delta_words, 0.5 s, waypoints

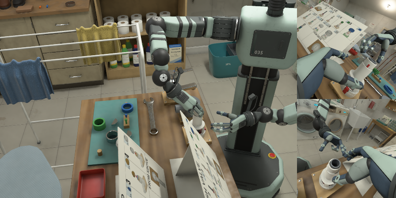R 144 777 898, 34 90 28, 62 0 -78, 60, tips 13 3 105, 20 76 106, 5 76 106, -8 34 55. L 235 827 886, -91 9 40, 41 0 91, 78, tips 13 7 104, 20 -82 107, 5 -86 105, -8 -34 56. Base. Camera 950, -3 62 78, 100 6 0

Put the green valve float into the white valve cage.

R left 148 down 22 away 36 tipaway 1 cw 35 tipright 3 open 16t500491500i500509500m500509500r500500500 L right 0 open 1t500500500i500496499m500500500r500500500 B500500500
